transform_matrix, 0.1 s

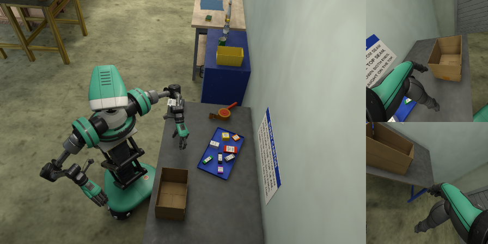R 378 -350 1080, 0 0 -100, 97 26 0, 96, tips 15 -10 123, 21 104 124, 4 104 126, -12 105 122, -28 103 103. L 406 231 1080, -2 -27 -96, -98 20 -4, 96, tips 15 11 124, 23 -100 126, 6 -104 125, -10 -40 66, -21 -39 60. Base. Camera 1126 -460 2457, -46 46 -76, 69 73 3
right matrix: -0.262 0.965 0.000 0.378 0.965 0.262 0.001 -0.350 0.001 0.000 -1.000 1.080; gripper: 0.096; thumb: 0.015 -0.010 0.123; index: 0.021 0.104 0.124; middle: 0.004 0.104 0.126; ring: -0.012 0.105 0.122; little: -0.028 0.103 0.103
left matrix: -0.205 -0.979 -0.017 0.406 -0.942 0.202 -0.269 0.231 0.267 -0.039 -0.963 1.080; gripper: 0.096; thumb: 0.015 0.011 0.124; index: 0.023 -0.100 0.126; middle: 0.006 -0.104 0.125; ring: -0.010 -0.040 0.066; little: -0.021 -0.039 0.060
base: 0.000 0.000 0.000

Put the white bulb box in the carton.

right matrix: -0.262 0.965 -0.002 0.379 0.965 0.262 0.000 -0.350 0.001 -0.002 -1.000 1.079; index: 0.021 0.104 0.125
left matrix: -0.204 -0.979 -0.018 0.408 -0.942 0.202 -0.270 0.231 0.267 -0.038 -0.963 1.079; thumb: 0.015 0.010 0.124; index: 0.024 -0.105 0.124; little: -0.021 -0.039 0.059
base: -0.017 0.037 -0.083
